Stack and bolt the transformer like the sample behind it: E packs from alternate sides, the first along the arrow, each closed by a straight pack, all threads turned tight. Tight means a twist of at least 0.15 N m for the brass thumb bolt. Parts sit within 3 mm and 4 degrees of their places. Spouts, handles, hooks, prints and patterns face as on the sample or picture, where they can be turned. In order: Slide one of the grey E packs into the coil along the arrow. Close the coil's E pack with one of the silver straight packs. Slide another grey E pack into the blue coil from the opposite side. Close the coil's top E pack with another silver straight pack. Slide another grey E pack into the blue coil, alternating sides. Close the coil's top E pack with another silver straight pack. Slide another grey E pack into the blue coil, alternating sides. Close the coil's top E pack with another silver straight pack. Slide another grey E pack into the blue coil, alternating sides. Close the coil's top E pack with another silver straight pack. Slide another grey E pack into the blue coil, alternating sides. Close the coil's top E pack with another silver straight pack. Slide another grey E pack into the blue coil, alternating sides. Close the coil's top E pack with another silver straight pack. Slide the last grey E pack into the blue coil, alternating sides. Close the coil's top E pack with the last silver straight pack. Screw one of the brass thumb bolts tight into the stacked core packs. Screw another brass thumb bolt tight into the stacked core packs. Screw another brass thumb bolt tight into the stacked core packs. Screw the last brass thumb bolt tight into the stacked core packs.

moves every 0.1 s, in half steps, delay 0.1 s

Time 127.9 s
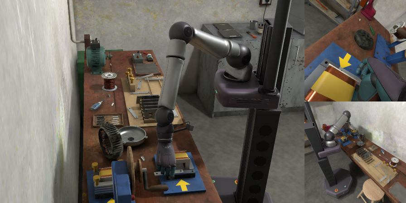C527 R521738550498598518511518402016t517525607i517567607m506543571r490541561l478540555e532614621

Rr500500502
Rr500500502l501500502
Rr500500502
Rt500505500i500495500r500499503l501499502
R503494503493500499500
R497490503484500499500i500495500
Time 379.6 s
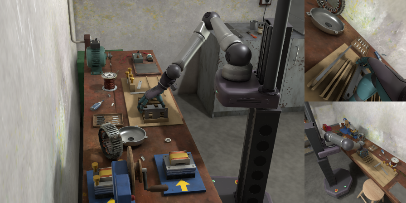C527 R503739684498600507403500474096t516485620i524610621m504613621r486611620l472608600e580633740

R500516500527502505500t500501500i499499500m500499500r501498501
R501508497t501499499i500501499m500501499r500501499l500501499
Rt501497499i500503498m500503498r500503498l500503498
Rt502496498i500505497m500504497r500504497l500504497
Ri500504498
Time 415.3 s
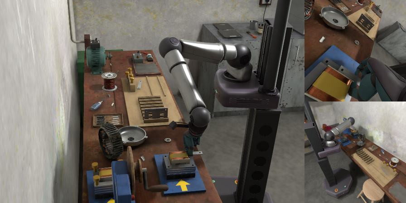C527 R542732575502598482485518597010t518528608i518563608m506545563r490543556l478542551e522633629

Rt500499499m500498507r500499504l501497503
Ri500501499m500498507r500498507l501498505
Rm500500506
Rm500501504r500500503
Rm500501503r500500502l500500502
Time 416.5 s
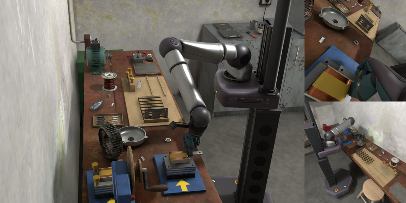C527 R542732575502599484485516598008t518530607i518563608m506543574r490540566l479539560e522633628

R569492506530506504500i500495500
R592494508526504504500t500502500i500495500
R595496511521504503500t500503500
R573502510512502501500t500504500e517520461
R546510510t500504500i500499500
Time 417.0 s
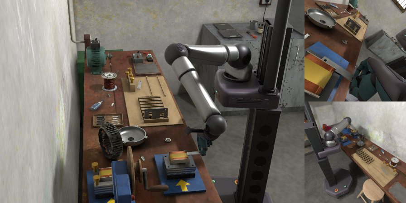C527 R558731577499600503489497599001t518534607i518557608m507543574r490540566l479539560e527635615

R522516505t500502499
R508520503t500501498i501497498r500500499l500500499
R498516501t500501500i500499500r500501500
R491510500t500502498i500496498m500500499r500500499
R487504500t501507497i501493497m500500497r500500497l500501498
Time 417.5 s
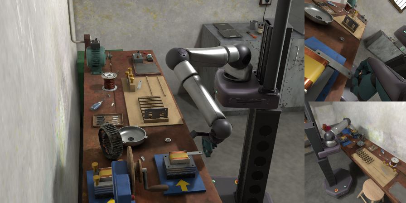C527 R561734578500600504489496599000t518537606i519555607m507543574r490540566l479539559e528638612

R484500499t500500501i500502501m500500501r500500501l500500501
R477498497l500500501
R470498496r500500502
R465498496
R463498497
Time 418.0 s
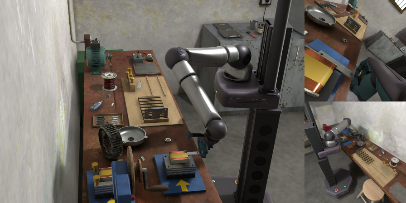C527 R556734577500600504489496599000t518538606i519556608m507543575r490540566l478539560e528638613

R463498497
R465498496
R472498497
R481498498
R491498500
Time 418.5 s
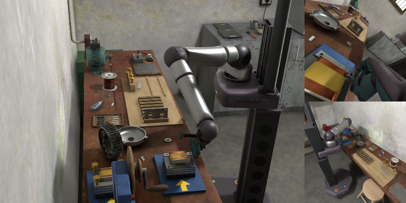C527 R548734576500600504489496599000t518538607i519556608m507543575r490540566l478539560e527638615

hold
hold
hold
R508492503500496500500
R512488508500488500500
R507484521500462500500
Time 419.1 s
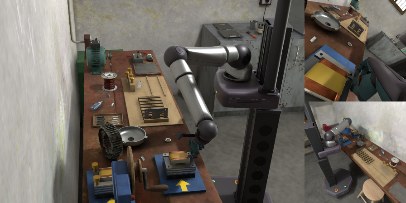C527 R548734576500600504487496599000t518538607i519556608m507543575r490540566l478539560e527638615

R495486533500436500500
R487488539500416500500
R482490537500410500500e499458522
R477494531501408502500e495462528
R472498521499410503500e496462530
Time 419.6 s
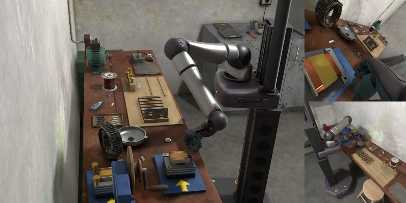C527 R546731582498600503438496579000t518538607i519556608m507543575r490540566l478539560e527630618

R468500512499410503500
R467502504500410500500
R462504500500408500500
R459504497500410500500
R453506493500422500500
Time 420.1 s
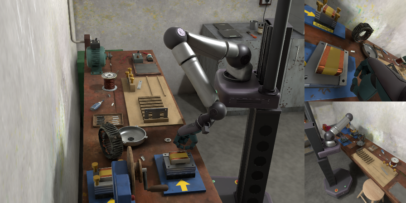C527 R537732584496600501402496520000t518538607i519556608m507543575r490540566l478539560e526621626

R451508489498440501500
R460510485498464501500
R475510483e493508510
R491506480e496512495
R499502478e498512490
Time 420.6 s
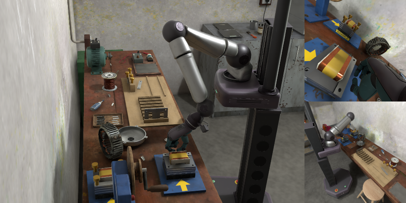C527 R529734580496600499401496484000t518538607i519556608m507543575r490540566l478539560e525616634

R503498483
R503498488
hold
R502496499
R502488508
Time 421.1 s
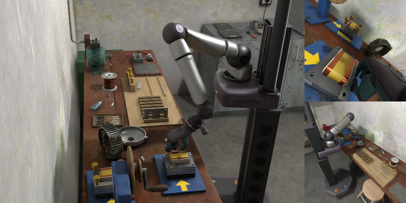C527 R529735577496600499401496485000t518538607i519556608m507543575r490540566l478539560e525618632

R500474515
R500454515
R501434511
R502420504
R502416504e533434533
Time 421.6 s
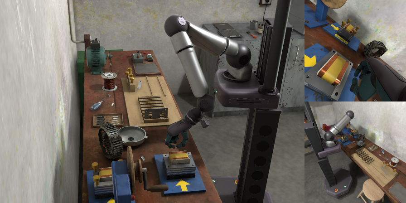C527 R529726579496600499401496485000t518538607i519556608m507543575r490540566l478539560e527611636

R503440501e522454525
Re511480515
R503492501
hold
hold
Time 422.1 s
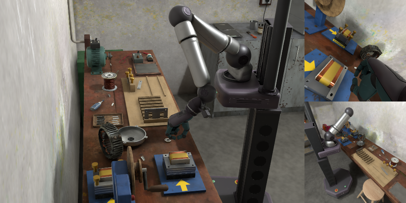C527 R529717579496600499401496485000t518538607i519556608m507543575r490540566l478539560e531602641

hold
Rt500494506i498509505m499501504r500500501
Rt499472516i497530510m498512523r500499512l501499504
Rt499444511i497551507m497546540r497523541l499507529
Rt497439496i500557495m497577529r494564545l494541545
Rt496458487i503536492m498573507r496582524l488578524
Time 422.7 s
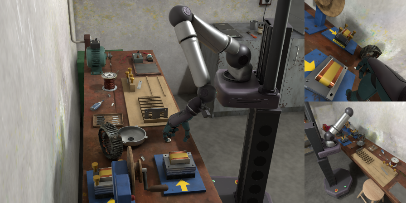C527 R529716579496600499401496485073t517496623i515598619m504571611r488549597l479540580e531602641

Rt498480487i505521491m501543492r500560500l490574496
Rt500493493i504509495r503526492l496541482
Rt501496496r502513493l502513489
R500498504r501509495l502506493
R497498517500496500500l501504495
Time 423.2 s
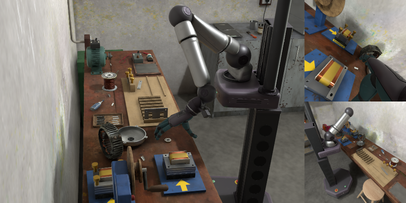C527 R529716579496600499401496485096t515465607i521629607m504630608r488627607l469622587e531602641

R493498536501494497500
R485498573502488495500
R479498607502484490500e517464604
R472498636503478488500e532454633
R470498650505476487500e550450642
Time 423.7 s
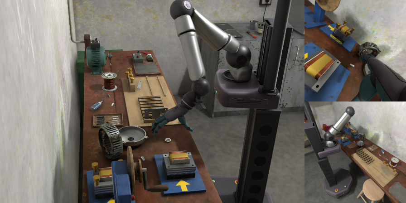C527 R525716593500600500403500477096t515464607i521629607m504630608r488631605l470623586e533597652

R469498657506474489500e567450636
R468498660507476490500e578454623
R470498659506478493500e581464608
R471498657505484497500e578476603
R472498654502494504500e573492605
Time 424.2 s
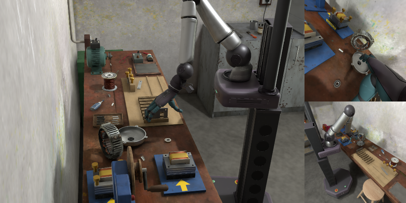C527 R517716628507600505409509460096t515464607i521629607m504630608r488631605l470623586e547587681

R473496651500504509500e574508613
R474498649499518516500e577528625
R476498643495528522500
R477498641493542528500
R478496638490554531500
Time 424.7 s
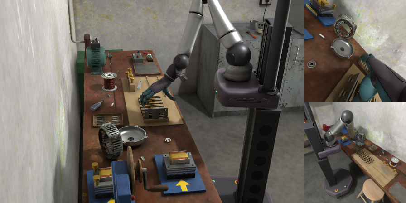C527 R510716660498600504405499468096t515464607i521629607m504630608r488631605l470623586e564590708

R478494633487564534500e603586613
R479490631485572535500e598590598
R480486630485578533500e586586577
R480484628484582532500
R478488629486582526500
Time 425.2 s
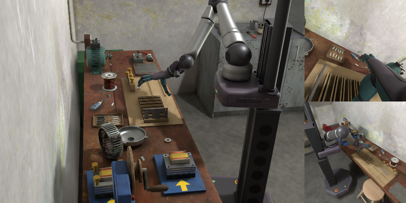C527 R504714690473596501406474521096t515464607i521629607m504630608r488631604l470623586e585608732

R476492630486580522500e519550527
R474498631487576515500e503538516
R471502634488572508500e489526509
R470504637493564499500e476510500
R468504640495558494500e467502495
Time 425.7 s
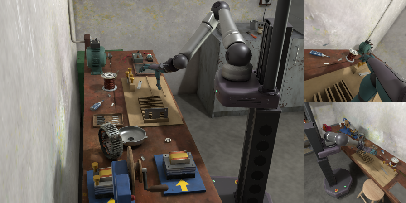C527 R497713721464593510439469573096t515464607i521629607m504630608r488631604l470623586e591618738

R467504643499550487500e461498492
R465504644500544485500e454502490
R464502646502536481500e452504491
R465502648502532481500e450512492
R465500648504528480500e447522494
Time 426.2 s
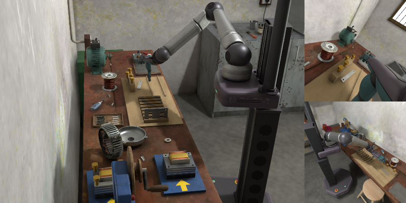C527 R490715754480596519465475590096t515464607i521629607m504630608r488631604l470623586e582619736

R466502646505524482500e446536496
R468508642505522487500e445552499
R472522632505520491500e445564499
R480548600505518496500e446574498
R486570561504514498500e457576498
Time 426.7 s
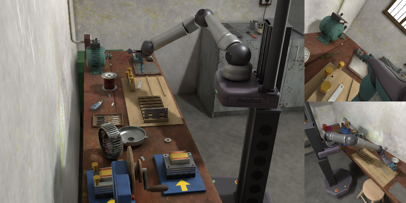C527 R483718786494597523480476595096t515464607i521629607m504630608r488631604l470623586e571628736

R495570527
R499552507
R502526499503500501500
hold
hold
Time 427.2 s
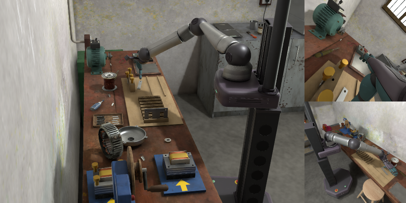C527 R481730791496597525484475595096t515464607i521629607m504630608r488631604l470623586e564639735

hold
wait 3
R502496495
hold
hold
R501498497
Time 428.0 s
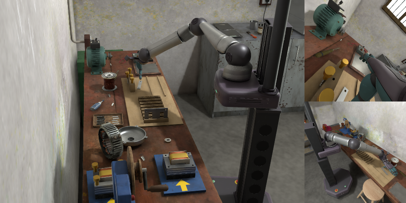C527 R481729791496597525484475595096t515464607i521629607m504630608r488631604l470623586e564639735

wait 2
R499516512
R498532525
R496548530
R497550528
R499546516
R501536506
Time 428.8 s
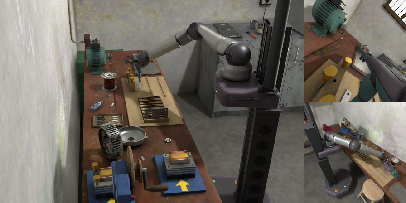C527 R480737796496597525484475595096t515464607i521629607m504630608r488631604l470623586e562646735

R501520493
R505508482
R508502465
R511502451e509488505
R511502438
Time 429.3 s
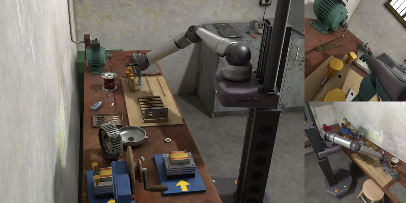C527 R481741794496597525484475596096t515464606i521629607m504630608r488631604l470623586e561649734

R511502433
R510502431
R510502431
R510502431
R510502431t501500500
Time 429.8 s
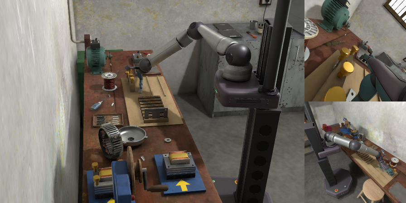C527 R483741781496597524484475596096t515464606i521629607m504630608r488631604l470623586e562644735

R511502433e499490498
R512502435e499492498
R509502447e495500498
R507498462
R503488479
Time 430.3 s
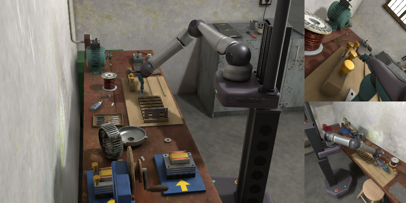C527 R485742767496597524484475596096t516463606i521629607m504630608r488631604l470623586e562641734

R504474489t499500500
R503456497
R503448497
R502460499
hold
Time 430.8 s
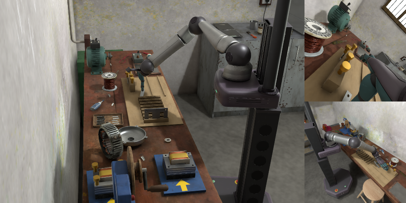C527 R485736765496597525484475595096t515463606i521629607m504630608r488631604l470623586e563636734

R502494499
hold
hold
R501482497t500505505i500495504m500495504r500495504l502495505
R501462497
R503426492500498500500i500495504m500495504r500495504l501497503e522454499
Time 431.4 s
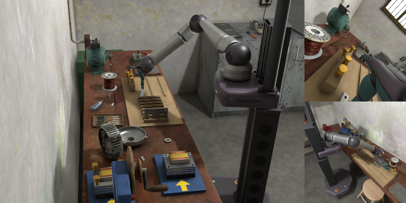C527 R485733765496597525484475595096t515464607i521628608m504629609r488630605l471621588e563634734

R508402479500494500500t500503503i500496504m500496504r500496504e533432496
R516404444498478496500t500503502i500496503m500497503r500496503e546420494
R523426410496460495500t500503502e553418491
R527458386490444492500t500501500e559430495
R530480383484436490500t500506503i500496502m500498500e565444497
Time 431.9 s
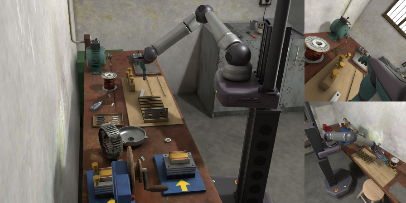C527 R487715757494597524473476593096t515471613i521621614m504622615r488622611l472616593e571620733

R530494387474430496500t500501500i500501500m500499500e581460504
R529500394466430507500t500505503i500498501m500498501e598476512
R529500401457434517500t500510505i500495502m500497501e610496520
R528500403454438525500t500514507i500492503m500496502e609514522
R529500405456442529500t500512505i500494503m500496502e606534524
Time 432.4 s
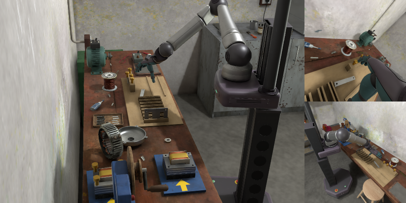C527 R493713731487599500430491571096t515477616i521618616m504620616r488622611l472616593e589611734

R528500403460444532500t500490495i500506497m500503499
R527500402462446533500
R527500400464446532500
R526502398465448529500
R525504396461450525500m500501500
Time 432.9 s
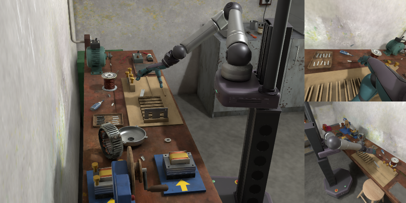C527 R499713708474589462408489537096t515474615i521620614m504621615r488622611l472617593e608621739

R523506397455452516500
R520506400448454511500
R519508403440456503500e420524508
R519510408432456496500e408544509
R517518413430458491500e403566509
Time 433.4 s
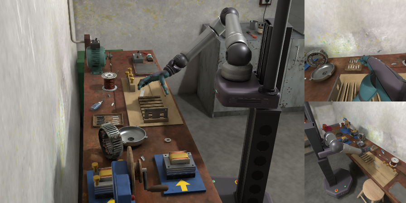C527 R504713685485565426401485506096t515473614i521620614m504622615r488622611l472617593e602628742

R516526424433460489500e406590506
R508532461445470490500
R503530497462480493500
R500520513480490496500
hold
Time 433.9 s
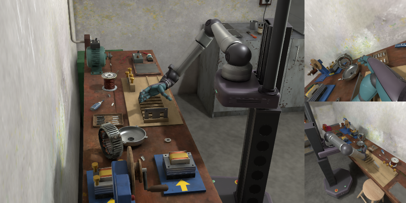C527 R508717671511525404402490486096t515473614i521620614m504622615r488622611l472617593e584644743

R501502502497498499500
hold
R501498497500500500500
R501500497i500502500r500499501l500501499
R503506488t500504502i500501500m500499501
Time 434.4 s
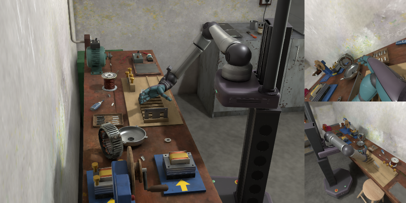C527 R508718672514521403402490484096t515473614i521620614m504622615r488622611l472617593e582646742

R505516478t500501500i500499501
R507528462
R506538451
R506548451502498499500
R506550460t501499500
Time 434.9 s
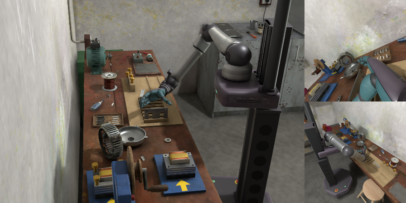C527 R508723667514521403402490484096t514474615i521620615m504621616r488621612l472617593e581651742

R504544476
R503530488501500502500
R502516495
hold
hold
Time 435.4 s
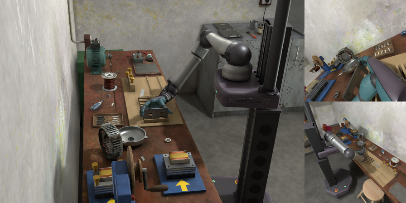C527 R509731662515522404402490483096t515473615i521620615m504621616r488621612l472617593e579659741

Rt500503502i500494504m500494504r500495504l500495505
Rt500511507i500490507m500491506r500492506l500496504
Rt500505503i500499501m500499500r500495504
Rt500507502i500499499m500502497
Rt501511503i500495500m500501497
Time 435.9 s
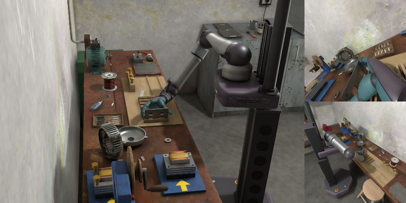C527 R509732662514522404402490483096t515476617i521618618m504615621r488615617l472612597e579659741

Ri500494502
Rt501508503i500492504m500497502r499498501l500498502
R501498502i500492504
R500496504t500507503l500497502
R502494504t500508503i500491504m500498501r500499501
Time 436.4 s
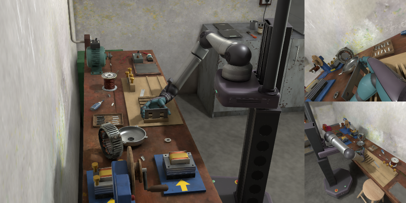C527 R509732662514522404402490483096t515482619i521616617m504614619r487613618l472611598e579659741

R501490502i500492504r500499501
R502484499
R501480497t503509503i501490504m500498501r500498501l499501499
hold
Ri501489505r500498501
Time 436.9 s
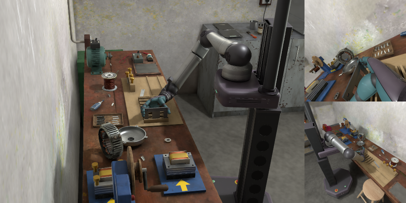C527 R509730662514522403402490484096t513482619i520616618m504612620r487612619l473606601e580657742

R502496499m500499501r500496501
R502494499
hold
R502492499
R502474499t500507501
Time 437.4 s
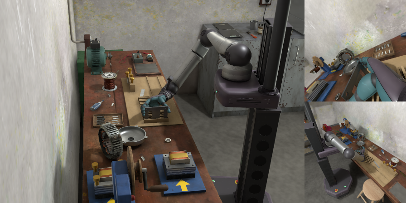C527 R509729662514522403402490484096t515483620i520617618m504612621r487611619l473604602e580656742

R501452502503498501500
R499452512509498500500
R496468526517498503500
R490486544526500504500
R485496559533500505500
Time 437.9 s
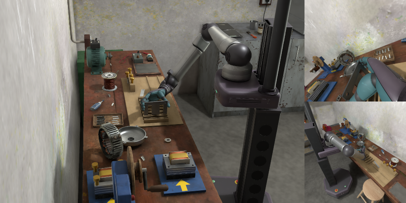C527 R508722665515528405402490482096t515484620i520617618m504612621r487611619l473604602e581648742

R483502567540500506500
R483508567543500507500
R486514555545500508500
R491516537545500508500i502489505m500498501r500496501
R495516513545500508500
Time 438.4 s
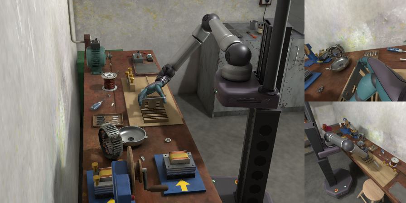C527 R504725680512556418402492479096t515484620i520617618m504612621r487611619l473605602e580635740

R498516496545500508500
R501516484545500506500
R504516480545500506500
R506514480545500508500
R504512480545500508500
